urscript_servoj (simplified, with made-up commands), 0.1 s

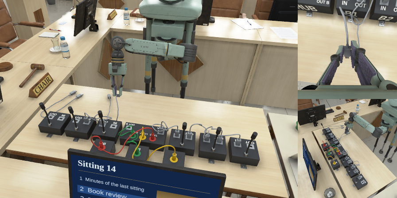R joints -32 113 74 104 87 96 -82, 727 -179 113, 39 6 -92, 13 -99 -1, 17. Torso joints 483. Base. Camera 1696 160 827, -79 -14 -60, -19 98 1
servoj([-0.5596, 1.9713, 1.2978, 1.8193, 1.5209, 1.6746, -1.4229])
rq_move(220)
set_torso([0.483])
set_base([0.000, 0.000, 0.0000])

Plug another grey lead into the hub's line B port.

servoj([-0.5851, 1.9477, 1.2939, 1.8740, 1.6995, 1.6354, -1.4139])
rq_move(255)
set_torso([0.482])
